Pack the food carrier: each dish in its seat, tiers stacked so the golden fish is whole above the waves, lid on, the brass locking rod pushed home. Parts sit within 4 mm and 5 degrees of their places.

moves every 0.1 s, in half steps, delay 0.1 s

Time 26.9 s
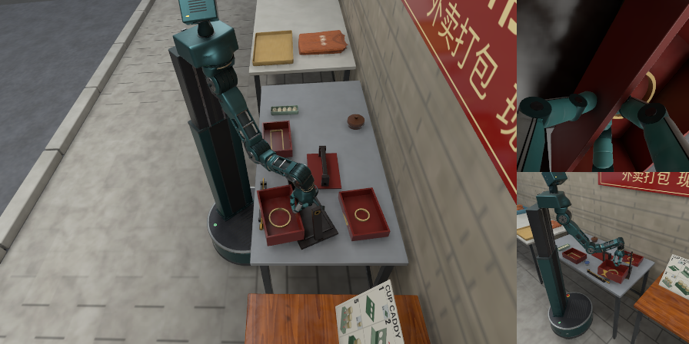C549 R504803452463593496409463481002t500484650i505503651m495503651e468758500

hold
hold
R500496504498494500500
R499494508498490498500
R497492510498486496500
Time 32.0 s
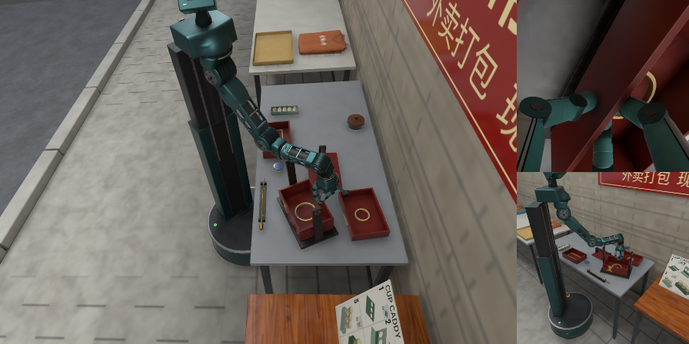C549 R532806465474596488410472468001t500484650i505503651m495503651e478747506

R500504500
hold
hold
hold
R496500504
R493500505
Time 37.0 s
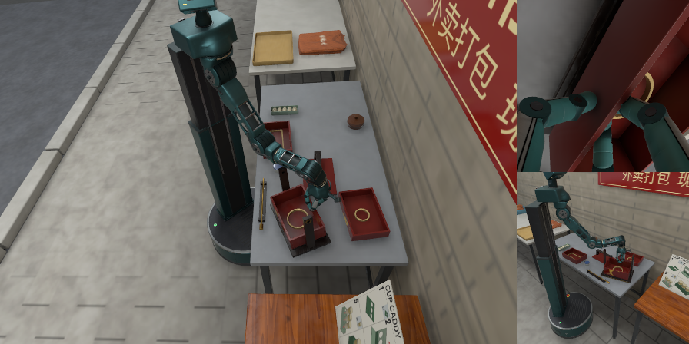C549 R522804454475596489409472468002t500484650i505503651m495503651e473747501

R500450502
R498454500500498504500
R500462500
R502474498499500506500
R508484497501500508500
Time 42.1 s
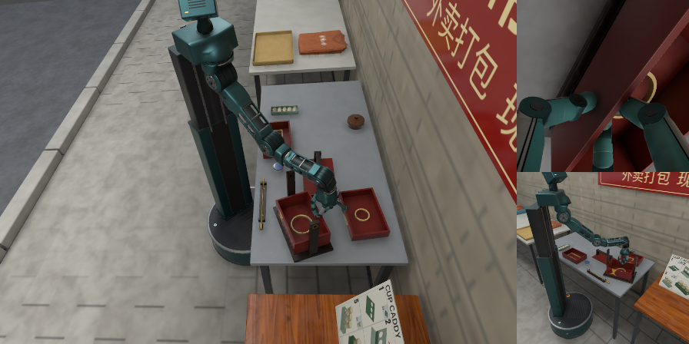C549 R528809449466593488411464471001t500484650i505503651m495503651e483744495

R500506500
R498506500
hold
R502498498500500502500
R500498500
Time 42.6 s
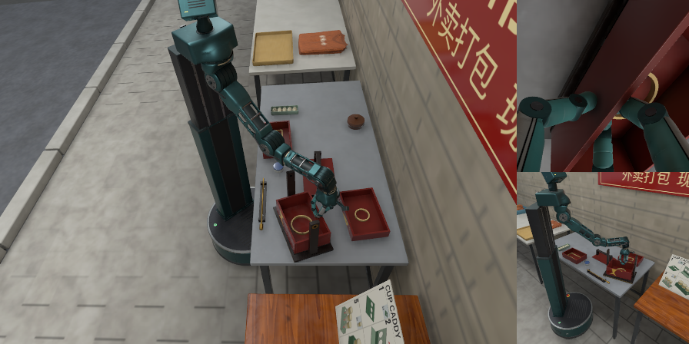C549 R528810449466593487411464471001t500484650i505503651m495503651e483743495

hold
hold
hold
hold
R498500502
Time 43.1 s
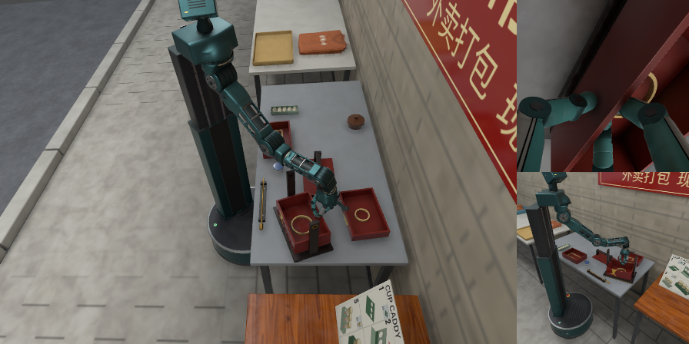C549 R528810449466593487411464472001t500484650i505503651m495503651e483744495

R498498504502500502500
R495498506
R498498504502502502500
R498500504
R500502500502500502500
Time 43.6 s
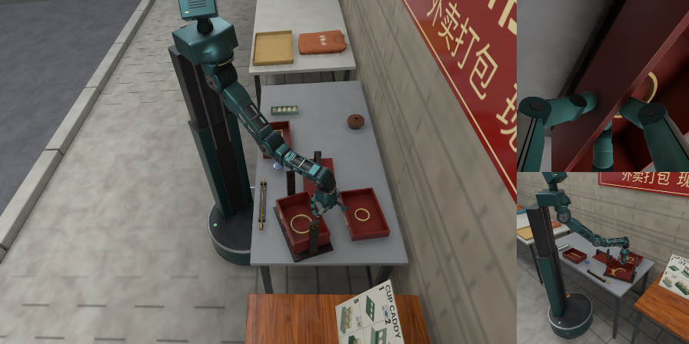C549 R527810450466593489411464472001t500484650i505503651m495503651e483744496

R500504498
R500502500502500502500
hold
hold
R500500498500502502500
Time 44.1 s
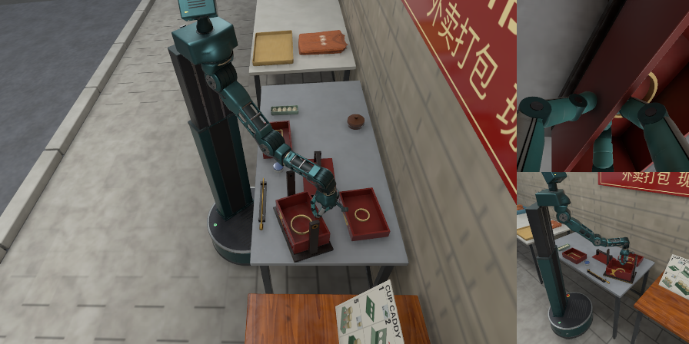C549 R527810449466594490411465471001t500484650i505503651m495503651e483743495

R500500496500506502500
R503500494500510502500
R503500492500512502500
R503500492500514502500
R503500490500516502500
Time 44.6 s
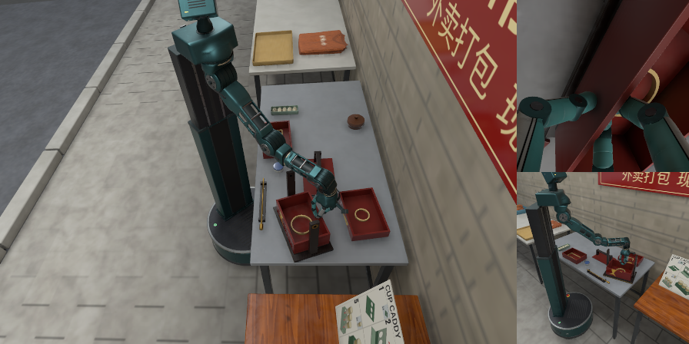C549 R528810449465593493409465477001t500484650i505503651m495503651e484741493

R504500486498518502500
R504500482498520502500
R504500482498520502500
R502500482498520502500
R500500482498520502500
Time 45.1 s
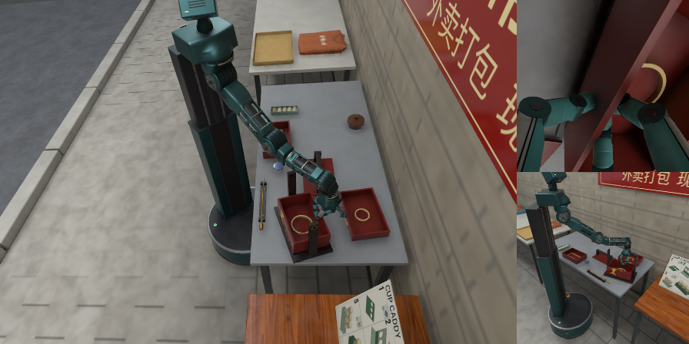C549 R529810448464593499407464490001t500484650i505503651m495503651e486738491

R500500484498520502500
R500500486498516502500
R501500488498514502500
R501498490498512502500
hold
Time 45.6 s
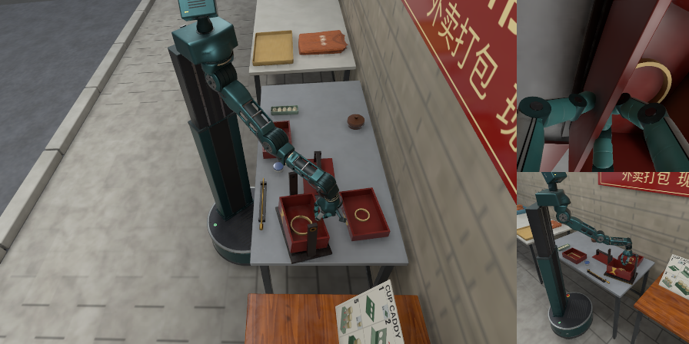C549 R529810446465593503407465501002t500484650i505503651m495503651e487734489

R499498492498506502500
R501498494498506502500
hold
hold
R501498494498500502500
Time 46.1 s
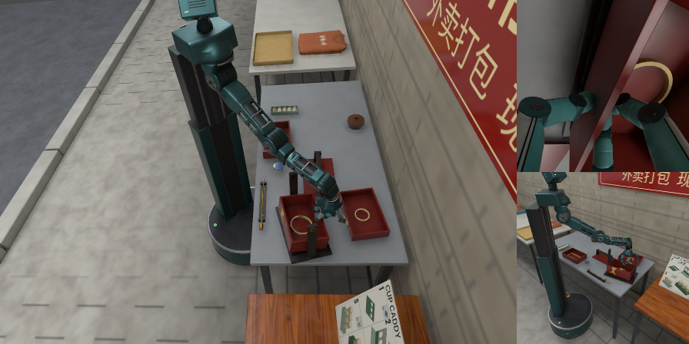C549 R528810445464593504407464503002t500484650i505503651m495503651e487734488

R501498494498494502500
R500498496498490502500
R500498496496486502500
R502498498496484500500
R502498498498482500500
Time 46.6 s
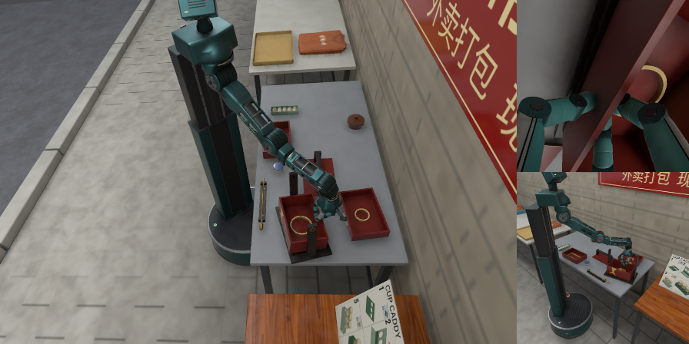C549 R528810445464593499407464493001t500484650i505503651m495503651e487735489

R502498498498484502500
R504498498498486502500
R504498500498488500500
R502498500500492500500
R502498498500496500500
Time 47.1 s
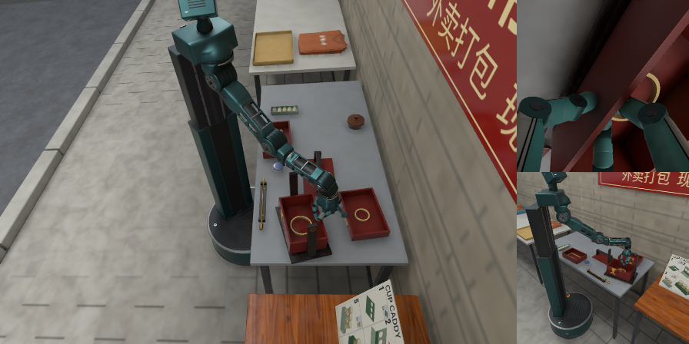C549 R528810445465593493408464482001t500484650i505503651m495503651e486737491

hold
hold
R504494500
R504488500
R502482500500498500500
R500482500500496498500
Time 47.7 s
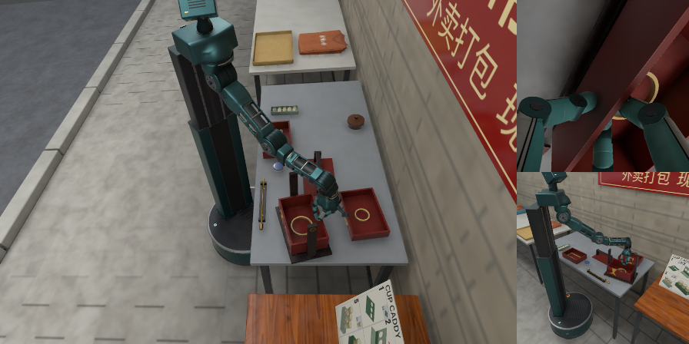C549 R528810445465593493409464481001t500484650i505503651m495503651e485738491

R500486500
R500490502500498500500
hold
hold
hold
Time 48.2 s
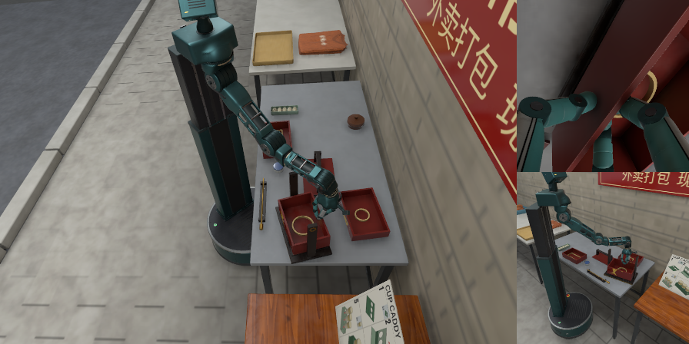C549 R529807445467594492408466479001t500484650i505503651m495503651e484739491

R498498502
R496500504498502504500
R496502504497504506500
R500502502
R502504500
